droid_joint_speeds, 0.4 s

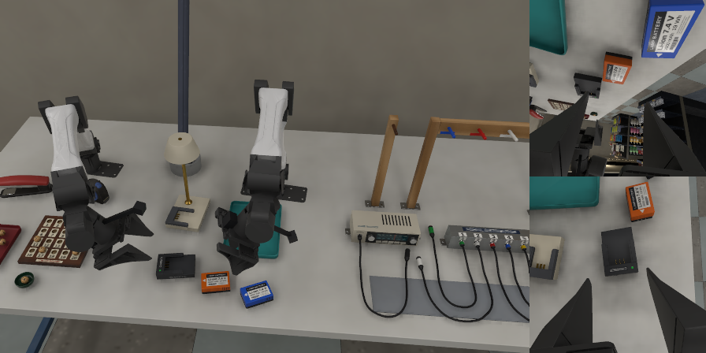R joints 29 40 69 63 56 104, 417 45 98, -17 55 -82, 96 29 0, 75. L joints -5 12 98 60 55 -75, 420 266 99, 19 -56 -81, 96 29 2, 75. Camera 1117 453 975, -75 -13 -65, -18 98 1

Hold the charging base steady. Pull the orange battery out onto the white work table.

[0.00, 0.00, 0.00, 0.00, 0.00, 0.00, 0.00, 0.00, 0.00, 0.00, 0.11, 0.00, -0.03, 0.01]
